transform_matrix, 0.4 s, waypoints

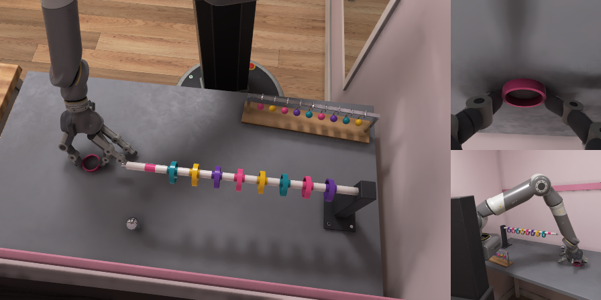R 443 -524 824, 56 -13 -82, 24 97 1, 51, tips 0 -41 176, 30 124 157, 0 34 178, -30 124 157. Base. Camera 881 -191 1784, -37 7 -92, 20 98 0
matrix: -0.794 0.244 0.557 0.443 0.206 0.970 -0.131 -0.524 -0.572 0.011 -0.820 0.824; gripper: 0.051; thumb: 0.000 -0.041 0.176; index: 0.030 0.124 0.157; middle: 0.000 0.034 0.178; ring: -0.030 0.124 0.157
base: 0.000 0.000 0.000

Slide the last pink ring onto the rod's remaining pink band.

matrix: -0.751 0.267 0.604 0.446 0.270 0.959 -0.087 -0.520 -0.602 0.098 -0.792 0.871; gripper: 0.036; thumb: 0.000 -0.035 0.175; index: 0.030 0.112 0.167; middle: 0.000 0.028 0.176; ring: -0.030 0.111 0.168
